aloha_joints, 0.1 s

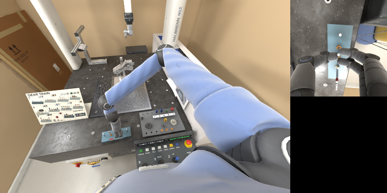R joints 84 9 -117 113 -66 -16 16, 515 80 58, 0 0 -100, -100 7 0, 0, tips 0 -12 159, 15 11 161, -15 7 159. Torso joints 922. Base. Camera 133 -25 873, 63 -19 -75, -28 -96 0
[1.473, 0.158, -2.049, 1.975, -1.148, -0.287, 0.283, 0.00, 0.000, -0.012, 0.159, 0.015, 0.011, 0.161, -0.015, 0.007, 0.159, 0.922, 0.000, 0.000, 0.000]

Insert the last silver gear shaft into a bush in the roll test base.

[1.473, 0.158, -2.049, 1.975, -1.148, -0.287, 0.283, 0.03, 0.000, -0.015, 0.159, 0.015, 0.014, 0.161, -0.015, 0.011, 0.159, 0.922, 0.000, 0.000, 0.000]
